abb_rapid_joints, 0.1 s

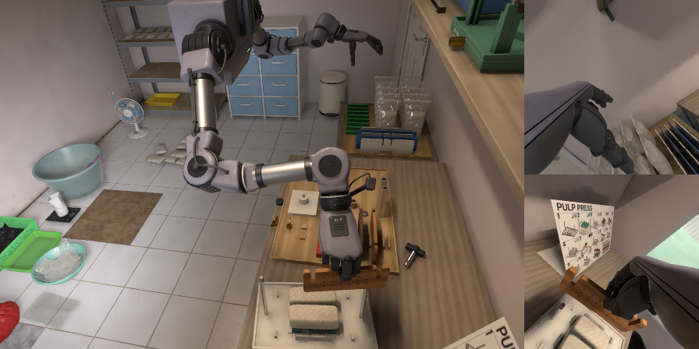R joints 9 52 94 16 -92 73, 449 -648 262, 0 0 -100, 27 -96 0, 3, tips 15 39 124, 21 57 125, 5 56 125, -12 43 55, -28 40 50. L joints -8 51 132 19 -57 39, 499 380 347, 43 0 -91, -91 0 -43, 96, tips 15 12 123, 26 -105 124, 5 -106 125, -16 -106 122, -40 -102 103. Torso joints 558. Base. Camera 425 -1119 872, -22 76 -61, 97 21 -8
T_ROB_R: MoveAbsJ [9.4,51.7,94.1,16.1,-92.2,72.9], vmax, fine, tool0;
T_ROB_R: g_MoveTo 2.8;
T_ROB_R: Set_thumb [15.0,38.9,123.7];
T_ROB_R: Set_index [21.3,57.0,125.1];
T_ROB_R: Set_middle [5.0,56.4,125.1];
T_ROB_R: Set_ring [-11.8,42.5,55.5];
T_ROB_R: Set_little [-27.7,39.9,50.4];
T_ROB_L: MoveAbsJ [-7.7,51.3,132.3,18.9,-56.6,38.8], vmax, fine, tool0;
T_ROB_L: g_MoveTo 96.0;
T_ROB_L: Set_thumb [15.0,12.0,123.1];
T_ROB_L: Set_index [25.9,-105.4,124.4];
T_ROB_L: Set_middle [5.0,-106.2,125.3];
T_ROB_L: Set_ring [-16.1,-106.3,121.7];
T_ROB_L: Set_little [-39.7,-102.0,103.2];
Set_torso [557.7];
Set_base [0.0,0.0,0.0];

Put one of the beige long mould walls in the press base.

T_ROB_R: MoveAbsJ [0.5,54.3,93.1,17.6,-86.4,81.2], vmax, fine, tool0;
T_ROB_R: g_MoveTo 0.0;
T_ROB_R: Set_thumb [18.8,68.8,108.7];
T_ROB_R: Set_index [20.3,40.2,117.9];
T_ROB_R: Set_middle [5.0,40.9,117.0];
T_ROB_R: Set_ring [-11.6,42.6,55.4];
T_ROB_R: Set_little [-27.3,39.2,51.0];
T_ROB_L: MoveAbsJ [-7.6,51.2,132.3,18.8,-56.8,38.7], vmax, fine, tool0;
T_ROB_L: Set_thumb [15.0,11.9,123.1];
